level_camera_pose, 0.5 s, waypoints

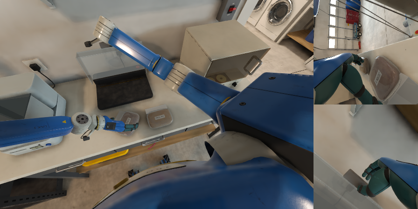R -244 380 622, -11 91 39, -25 -40 88, 29, tips 15 25 124, 21 68 125, 4 69 125. L -172 619 264, 18 78 59, -96 0 30, 96, tips 15 22 117, 21 -116 118, 4 -117 119. Camera 688, 0 85 52, 100 0 0
R439595405489591539475460588029t500500500i500500500m500500500 L457655316518578559404500530096t500500500i500500500m500500500

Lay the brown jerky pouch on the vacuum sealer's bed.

R439595406489591539475460588029t500499499 L458668318518578560404500529096
